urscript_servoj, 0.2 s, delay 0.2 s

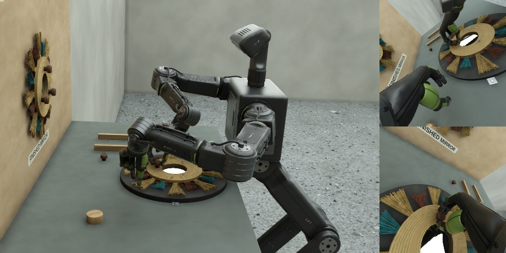R joints 99 -1 -100 112 70 -106 140, 365 47 904, 1 1 -100, 88 -48 0, 19, tips 14 31 124, 24 65 125, 5 65 124, -10 43 56, -22 42 50. L joints 82 72 -76 103 115 -70 -47, 431 277 942, 0 0 -100, -27 96 0, 34, tips 15 -22 125, 24 -71 125, 6 -71 125, -10 -40 66, -21 -39 60. Torso joints 362. Base. Camera 383 1677 1580, -7 -95 -31, -100 6 6
servoj([1.7218, -0.0247, -1.7510, 1.9599, 1.2262, -1.8458, 2.4521]) # right
rq_move(204) # right
set_thumb([0.014, 0.031, 0.124]) # right
set_index([0.024, 0.065, 0.125]) # right
set_middle([0.005, 0.065, 0.124]) # right
set_ring([-0.010, 0.043, 0.056]) # right
set_little([-0.022, 0.042, 0.050]) # right
servoj([1.4253, 1.2503, -1.3323, 1.8001, 2.0094, -1.2165, -0.8175]) # left
rq_move(165) # left
set_thumb([0.015, -0.022, 0.125]) # left
set_index([0.024, -0.071, 0.125]) # left
set_middle([0.006, -0.071, 0.125]) # left
set_ring([-0.010, -0.040, 0.066]) # left
set_little([-0.021, -0.039, 0.060]) # left
set_torso([0.362])
set_base([0.000, 0.000, 0.0000])

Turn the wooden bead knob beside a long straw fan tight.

servoj([1.7857, 0.0779, -1.8063, 2.0915, 1.0990, -1.6222, 2.1570]) # right
rq_move(184) # right
set_thumb([0.014, 0.026, 0.124]) # right
set_index([0.025, 0.070, 0.125]) # right
set_middle([0.005, 0.070, 0.124]) # right
set_ring([-0.010, 0.042, 0.056]) # right
set_little([-0.021, 0.041, 0.051]) # right
servoj([1.4255, 1.2498, -1.3326, 1.8014, 2.0083, -1.2158, -0.8158]) # left
set_base([0.000, 0.000, -0.0001])
